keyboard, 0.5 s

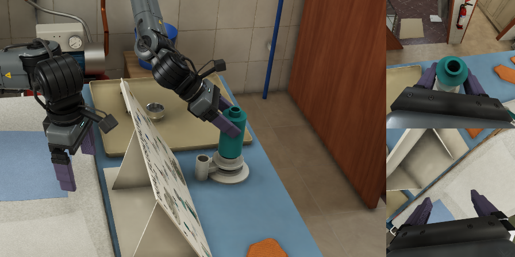R -158 789 969, 13 99 7, -24 10 -97, 94. L 172 883 1286, 79 61 -7, -9 0 -100, 61. Base. Camera 1030, 5 58 82, 100 -8 0

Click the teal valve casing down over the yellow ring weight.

L> f5 x10
